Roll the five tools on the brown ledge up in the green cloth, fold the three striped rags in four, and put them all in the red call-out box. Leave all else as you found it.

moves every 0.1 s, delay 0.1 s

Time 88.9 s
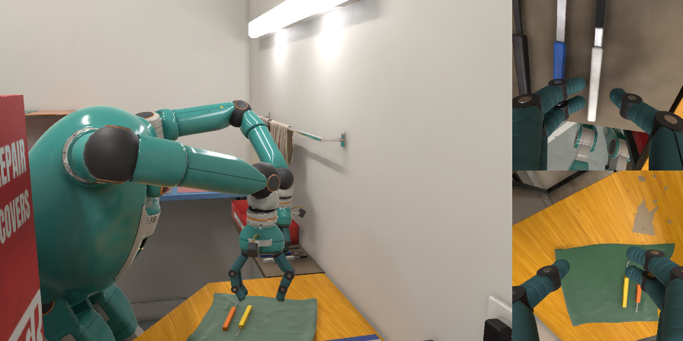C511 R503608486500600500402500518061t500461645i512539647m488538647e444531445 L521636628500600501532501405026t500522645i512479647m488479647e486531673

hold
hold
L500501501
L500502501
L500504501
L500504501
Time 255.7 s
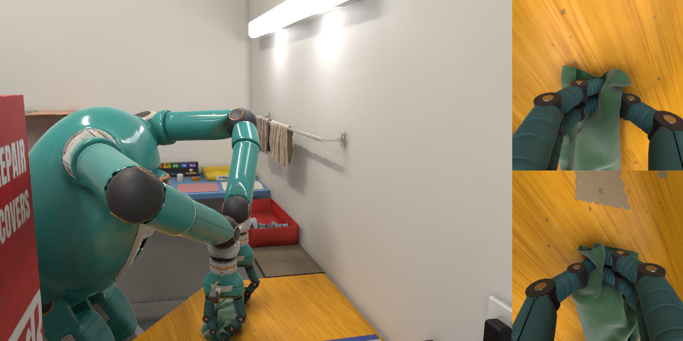C511 R483641506501600500401501516000t500492646i512505647m488507647e451549448 L488640552500600501599500483004t500519644i512500645m488497646e490533608

hold
hold
hold
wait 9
R500499500 L500500500
R500498500 L500499499
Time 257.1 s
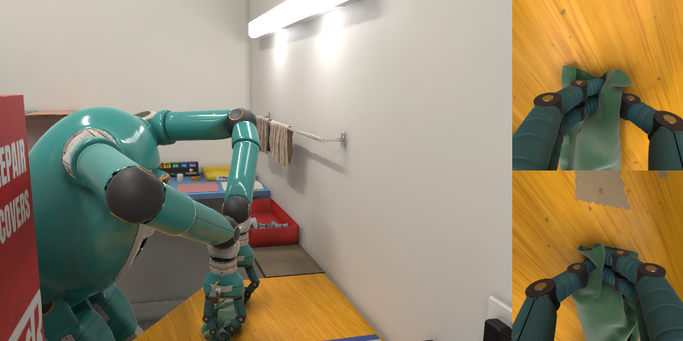C511 R483641506501600500401501516000t500492646i512505647m488507647e451549448 L488640552500600501599500483004t500519644i512500645m488497646e490533608

R501496500 L500497499
R501495501499500501500 L500495499
R500494501 L500494500499499500500
R500494501 L500494500
R500493501 L500493499
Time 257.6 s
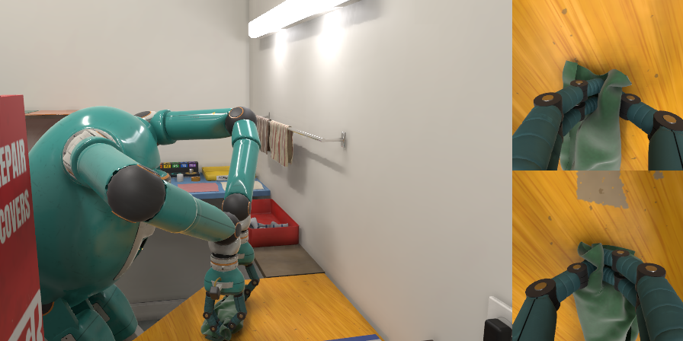C511 R483639507500600500401500516000t500492646i512505646m488507646e451548448 L488639552500600500599500483004t500519644i512500645m488497646e490532608

R500493501 L500493499
R500494500 L500494499
R501495500 L500495499
R501496501 L500496500
R500497501 L500497500
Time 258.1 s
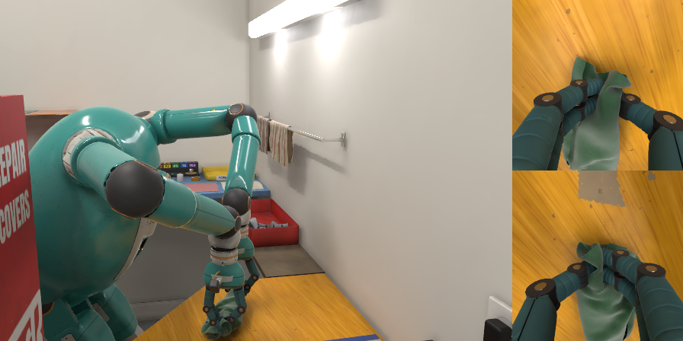C511 R483635507500600500401500516000t500492646i512505646m488507646e451546448 L488635551500600500599500484004t500519644i512500645m488497646e490530609

R500498500500501501500
hold
R500500500500500500500
hold
hold
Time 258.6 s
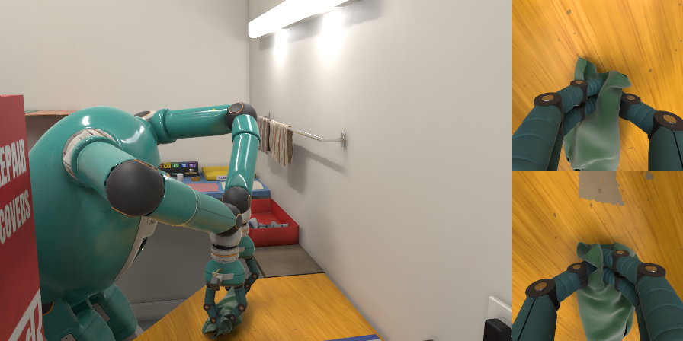C511 R483634507499600500401499517000t500492646i512505646m488507646e451546448 L488634551500600500599500484004t500519644i512500645m488497646e490529609

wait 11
R502497501 L503497501
R504493502 L506493502
R506489504 L509489503
R508486505500499500500e505492502 L511486504
R510486506e507493504 L513486506
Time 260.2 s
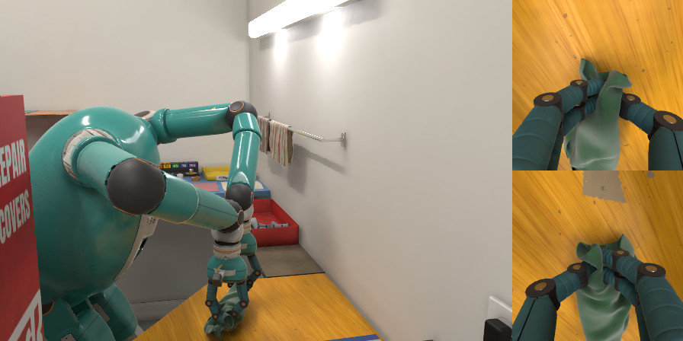C511 R484632508499600500401500517000t500492646i512505646m488507646e452545448 L490632552500600500599500484004t500519644i512500645m488497646e490528611

R511488507500499499500e507496504 L514488507
R512492509 L515492508500499500500
R513496510500498499500 L514497509500498499500
R515498511500497498500 L514498510500498498500
R515498511500498498500 L514498511500498498500
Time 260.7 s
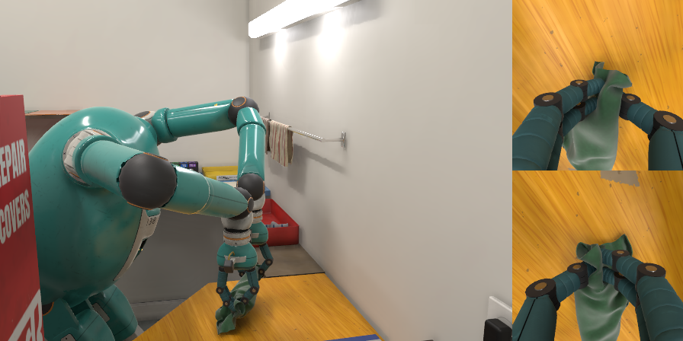C511 R491626512501600500401501514000t500492646i512505646m488507646e456543451 L498627556501600500599499485004t500519644i512500645m488497646e492525616

R515498513500498498500 L514498512500498498500
R516498514500498498500 L514498513500498498500
R516498515500498498500 L515498515500498498500
R517498515500498498500 L514498516500498498500
R517498516500498498500 L513499516500498498500
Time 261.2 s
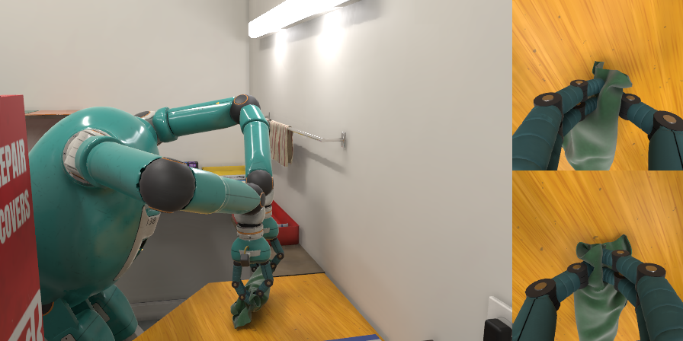C511 R499625519504600500401504510000t500492646i512505646m488507646e464546456 L506625563504600500599496489004t500519644i512500645m488497646e492524622

R517499517500498498500 L513499516500498498500
R517499517500498497500 L513499518500498499500
R516499517500498497500m500482491 L513499518500498499500
R516499518500498498500 L513499518500498498500
R516499518500498498500e515501518 L512499519500497498500
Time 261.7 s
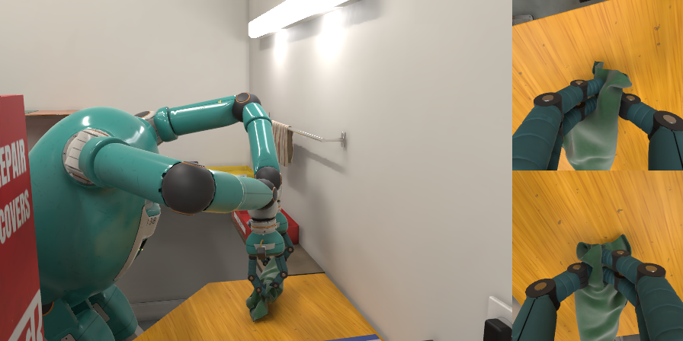C511 R509625528508600500401508507000t500492646i512505646m488507646e471549464 L513625572507600500599493493004t500519644i512500645m488497646e493523630

R516499518500498498500 L511499519500497498500
R515499518500498498500 L510499519500498498500e499495513
R514500519500498498500 L510499519500498498500e499495511
R513499519500498498500 L509499518500498498500e498494513
R512500518500498498500 L508500519500498498500e499498514
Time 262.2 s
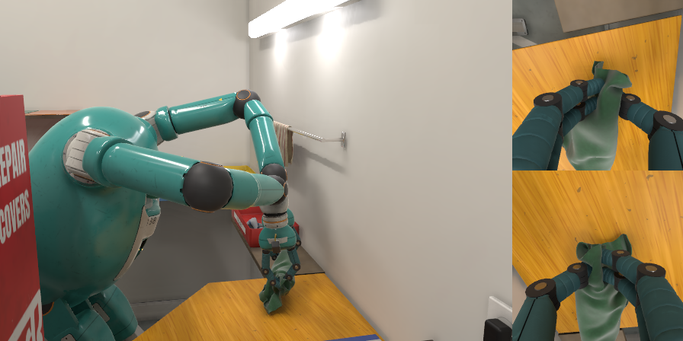C511 R517624537511599500401511503000t500492646i512505646m488507646e479551473 L519624581511599500599489497004t500519644i512500645m488497646e493520637

R511499517500498498500 L507499517e499498512
R505501510 L503502511500499499500e499498507
R502498503500500499500 L502499503
R500500500
hold
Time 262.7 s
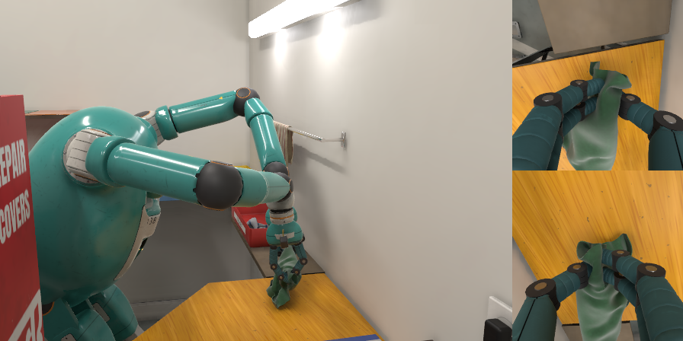C511 R522624545514599500401514500000t500492646i512505646m488507646e482551479 L522624589514599500599486499004t500519644i512500645m488497646e492519642

hold
hold
R504499507500499499500 L502499507500499500500
R508499515500498498500 L505500515500498499500
R509500519500498498500 L506500519500498498500
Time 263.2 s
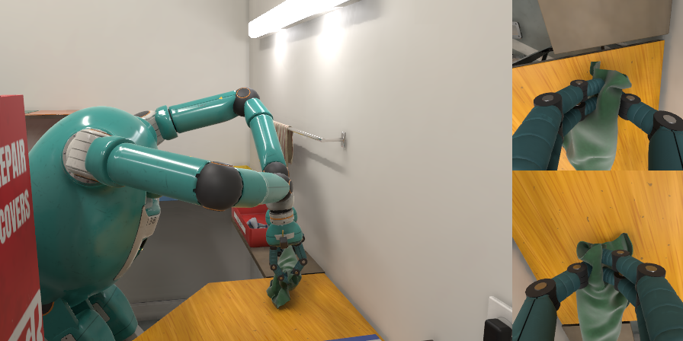C511 R522624546514599500401514500000t500492646i512505646m488507646e483552480 L523624590514599500599486500004t500519644i512500645m488497646e492519642

R508500519500498498500 L505500519500498498500
R508500518500498498500 L505500518500498498500
R508500519500498498500 L505500519500498498500
R508500520500498498500 L504500520500498498500
R507500520500498498500 L505500520500498498500
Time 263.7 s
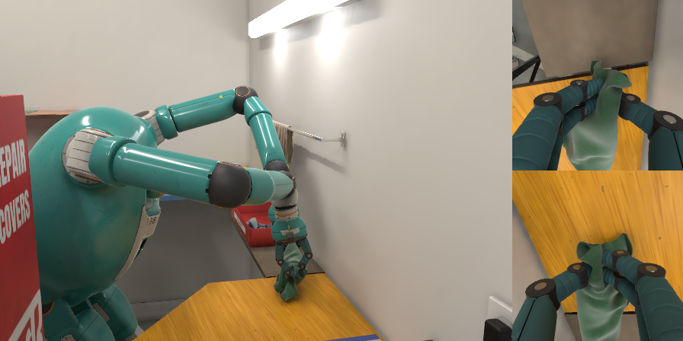C511 R527624556518598501402518496000t500492646i512505646m488507646e487553489 L526625600517599501598483504004t500519644i512500645m488497646e491518650

R507500520501498498500 L504500519500498498500
R507500520501498497500 L504500520e496504520
R506499520 L504499520501498498500e496505520
R506499521500498498500 L503500521501498498500e495502518
R506500522500498498500 L503500521500498498500e494499517
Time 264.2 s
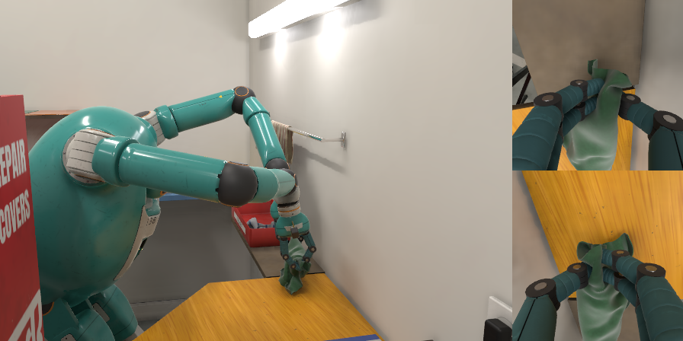C511 R531624566521598502403521493000t500492646i512505646m488507646e490555499 L528624610520598502598480506004t500519644i512500645m488497646e489518659

R505500522500498497500 L503500521500498498500e494502518
R504501521500498498500 L502501521500498498500e493507522
R505499521501498498500 L502499522500498498500
R504499523501498498500 L501499522500498498500
R503500523500498498500 L501500522500498498500
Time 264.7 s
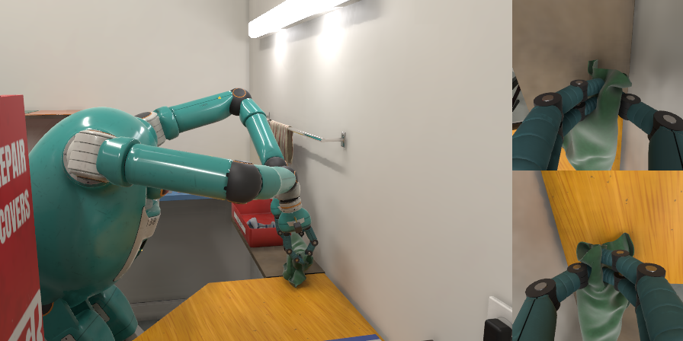C511 R535624579525597503404525489000t500492646i512505646m488507646e492556510 L530624623524597503596476511004t500519644i512500645m488497646e485520670

R503500522500498497500 L501500522500498498500e490503519
R503500523 L500500522501498498500e490506520
R502500523500498498500 L499501523501498498500e489505520
R501500523500498498500 L499501523500498498500
R502499522501498498500 L499499521
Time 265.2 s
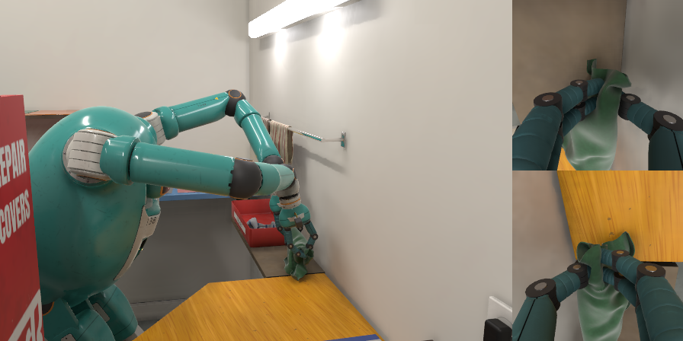C511 R536624592528596504405528486000t500492646i512505646m488507646e492556522 L530625636528596505595472514004t500519644i512500645m488497646e480522680

R501500519501498498500 L498500519500499499500
R500500515500499498500 L499500515500499499500
R500500511 L499500510500499499500
L500500505
hold
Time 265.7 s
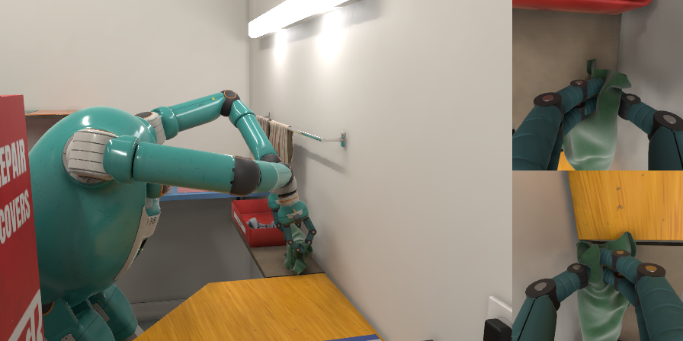C511 R537624601531595505406531484000t500492646i512505646m488507646e491557530 L529624645530595505594470516004t500519644i512500645m488497646e475522686

hold
R500500500
hold
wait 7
R500501500 L499501500
R500504500500499501500 L499504501
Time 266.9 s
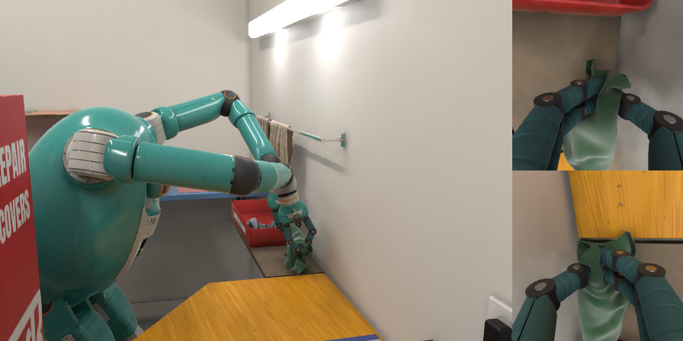C511 R537624602531595505406531484000t500492646i512505646m488507646e491557531 L530625645530595505594470516004t500519644i512500645m488497646e475522686

R499507500 L499506501500500501500
R499508500500500502500 L499507500500499502500
R499508500500500502500 L499507500
R499507500500500503500 L498507500500500502500
R499505500499500503500 L497505500499500503500
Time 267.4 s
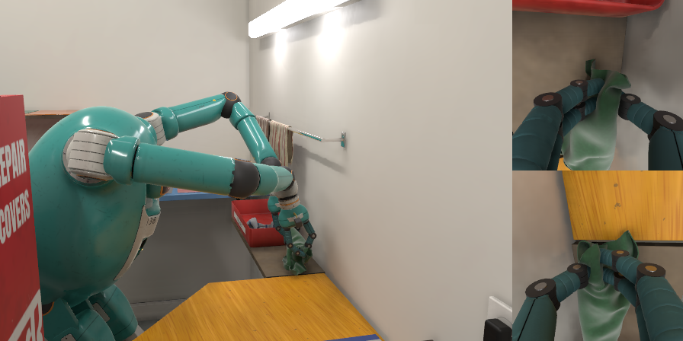C511 R536628602528596505406529483000t500492646i512505646m488507646e491559531 L529628645528596505594471517004t500519644i512500645m488497646e476524686

R498504500499500503500 L497504500499500503500
R497503500499500503500 L497503500499500503500
R497503499499500503500 L497503499499500504500e503500496
R496502499500500503500 L497502499500500504500e503499496
R496503499500500504500 L496502499500500503500e502499497
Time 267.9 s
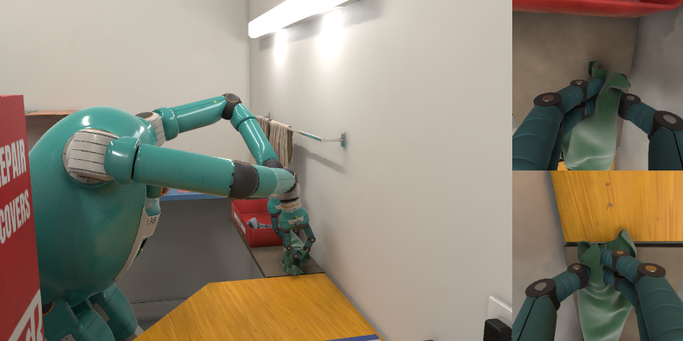C511 R535630601522597504404523483000t500492646i512505646m488507646e490560533 L527630645522597504596478517004t500519644i512500645m488497646e477525685

R496502499499500504500 L495502499499500503500
R496501500499500503500 L496502499499500503500
R495502500499500503500 L496502500499500504500
R495502499499500504500 L496502499499500504500
R496501499500500504500 L496502499499500503500
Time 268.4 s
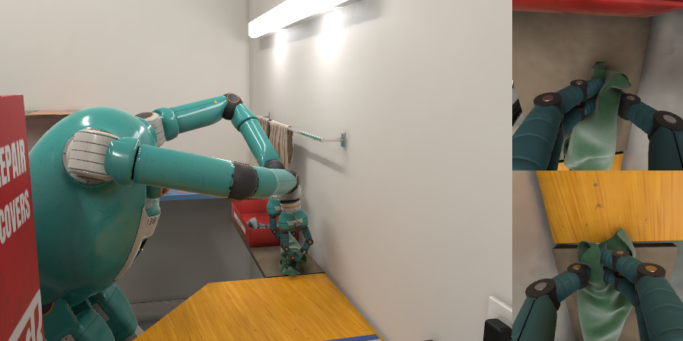C511 R533632601516599503403516482000t500492646i512505646m488507646e490561534 L525631645516599503597484517004t500519644i512500645m488497646e478525684

R496501499500500503500 L496502499500500503500
R496502499499500503500 L496501500500500504500
R496502499499500504500 L496501499499500504500
R496502499499500504500 L496501499499500503500
R496502500500500503500 L496502499499500503500
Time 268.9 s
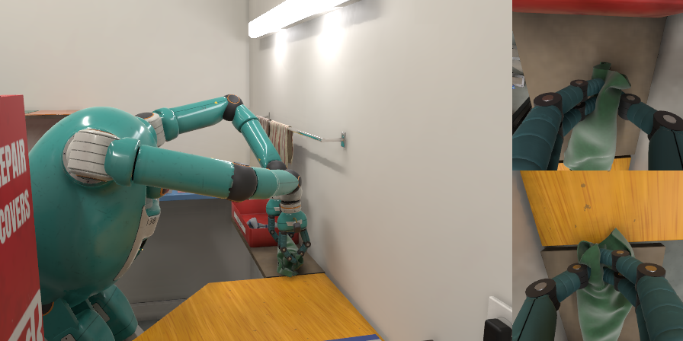C511 R530632600509600502402509482000t500492646i512505646m488507646e489561535 L522632644509600502598491517004t500519644i512500645m488497646e478526684

R496501500500500503500 L496502499499500504500
R496501499499500503500 L496501500500500504500
R496501499499500504500 L497501500500500503500
R497502499499500504500 L497502499499500503500
R497502499499500503500 L496502499499500503500
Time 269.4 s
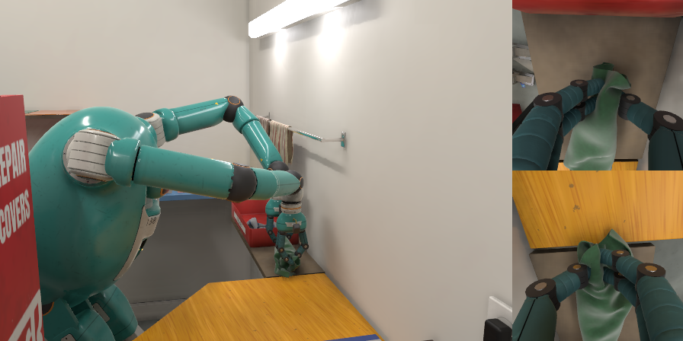C511 R528633600503600501402503482000t500492646i512505646m488507646e489562537 L520633644503600501598497517004t500519644i512500645m488497646e479527684

R496501500500500503500 L496501499499500504500
R496501499500500503500 L497501499500500504500
R497501499499500504500 L497501499500500503500
R497501500499500504500 L496501499499499503500
R496501500499500503500 L496501500499499504500
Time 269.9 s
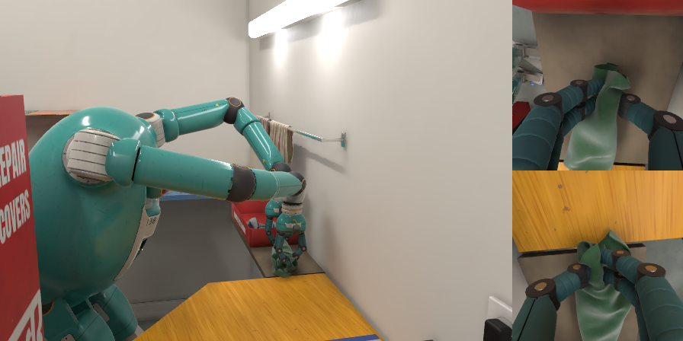C511 R526634599496600499402496482000t500492646i512505646m488507646e488563538 L518634643496600500598504517004t500519644i512500645m488497646e480528683

R496502499499500503500 L496502500499500504500
R496502499500500504500 L497502499499500503500
R496502499500500504500 L497502499500500503500
R496502499499500503500 L496502499500500503500
R497502499499500503500 L496502499499500503500
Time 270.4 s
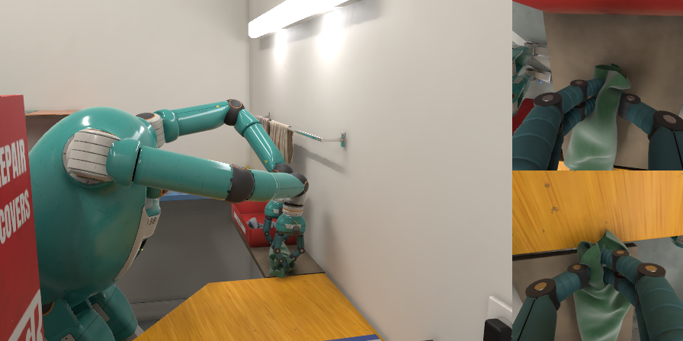C511 R524635599489599499402489482000t500492645i512505646m488507646e488563540 L516635643490599499598510518004t500519644i512500645m488497646e480530683

R497502500499500503500 L496502500499500504500
R496502500499500504500 L497502500499500504500
R496502499500500504500 L497502499499500503500
R497502499500500503500 L497502499500500503500
R497502499499500502500 L497502499500500503500
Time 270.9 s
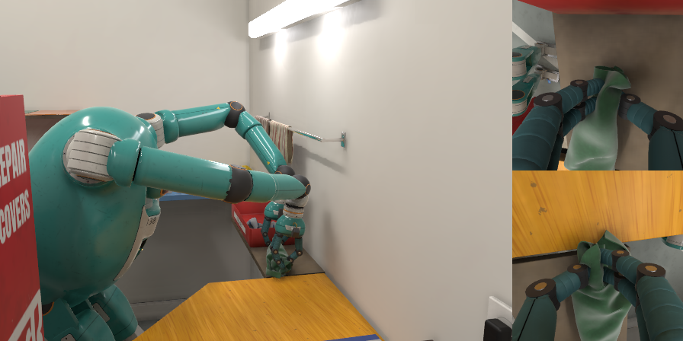C511 R522636599483599497403483483000t500492645i512505647m488507646e487564543 L514636643484599497597516518003t500519644i512500645m488498646e481532683

R497502500499500502500 L497502500
L498502500500500501500
R499500500500500501500 L499501500500500501500
R500500500
hold
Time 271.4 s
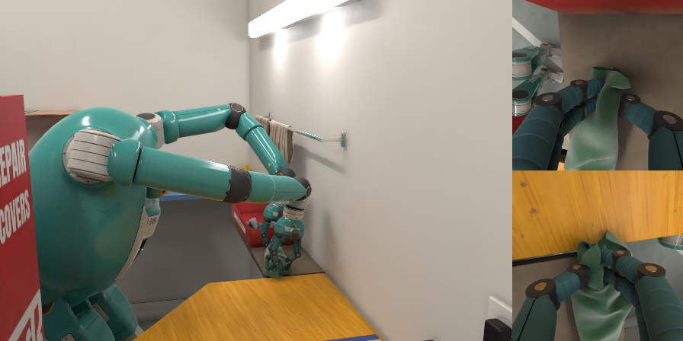C511 R520637599480598496404479483000t500492645i512505647m488507646e486565544 L513637643480598497596520517003t500519644i512500645m488498646e481533682

hold
hold
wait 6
L500499500
R501497501501500498500 L501496501500500498500
R502493501501500495500 L502493501500500496500
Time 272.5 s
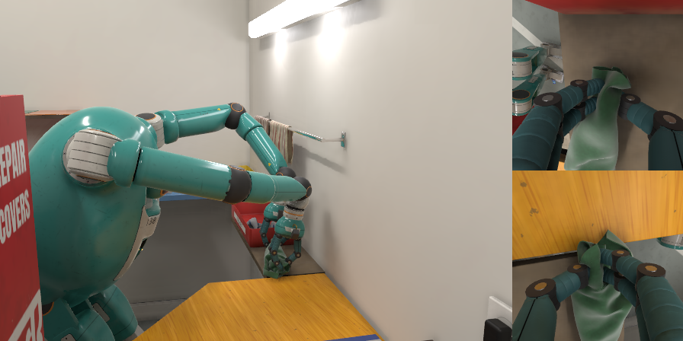C511 R520637599480598496404479483000t500492645i512505647m488507646e486565544 L513637643480598497596520517003t500519644i512500645m488498646e481533682

R503489502501500493500 L503489502501500493500
R503486503502500491500 L503486503502500491500
R504486503502500489500 L505486504502500489500
R505487503502500488500 L506487504502500488500e491482506
R506489503503500488500 L506489503502500488500e492485505
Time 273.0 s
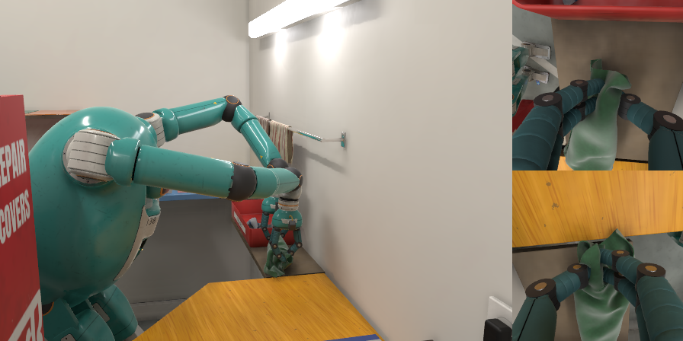C511 R523631600496600499402496482000t500492645i512505646m488507646e489561537 L515630644497600499598504518003t500519644i512500645m488498646e477527686

R507490503503500488500 L506491503502500488500
R508492503502500488500 L507493503502500488500e492497508
R508493503502500487500 L508493503502500487500e491502511
R508494503503500487500 L508494503503500487500
R508495503503500487500 L508494503503500487500
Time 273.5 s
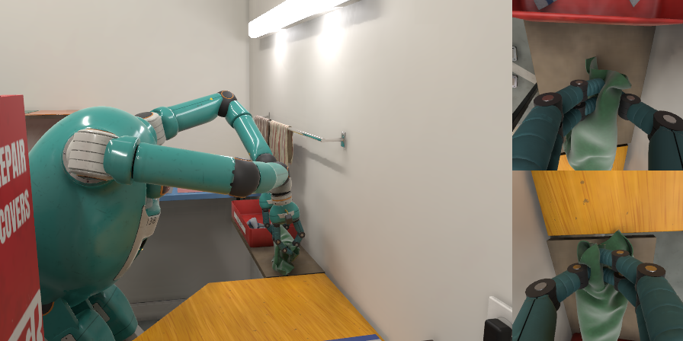C511 R527626602520598504404521483000t500492645i512505646m488507646e491558531 L520626646520598503596480517003t500519644i512500645m488498646e473523690

R508495502502500487500 L508495502502500487500
R507496502502500487500 L507497503502500488500
R507497502502500487500 L507497503502500488500
R507497502503500488500 L507498502502500487500
R507498501503500488500 L506498501503500487500
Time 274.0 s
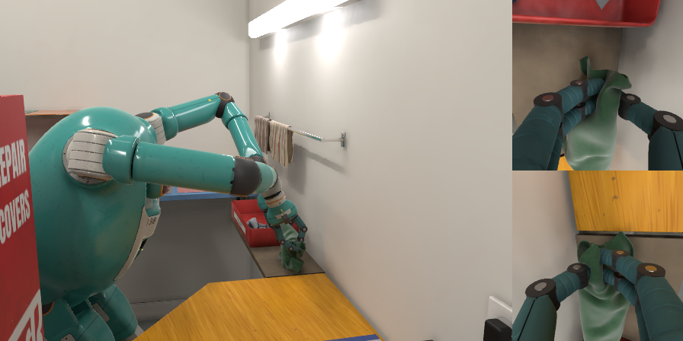C511 R532623603543590508412544484000t500492646i512505646m488507646e492556528 L524623647543590507589457516003t500519644i512500645m488498646e470524693

R507499500502500487500 L506499501503500487500
R506499501502500487500 L506499501502500487500
R505499501502500487500e500501500 L506499501502500487500
R505500501502500487500 L506499502502500487500
R506500501502500488500 L505500501502500488500e503510499
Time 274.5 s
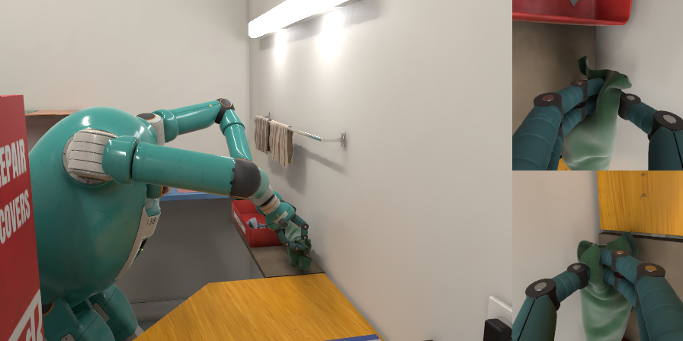C511 R536622604564576512425565486000t500492646i512505646m488507646e492557526 L528622648563577511576436514003t500519644i512500645m488498646e470530695

R504500501502500490500 L504500500502500489500e503511499
R503500501502500492500 L502501498501501493500e496520506
R502501501502500493500 L501501499501500497500e485531518
R502500501501500493500 L500500501501500498500e483532517
R502499501501500495500 L500500502e486523512
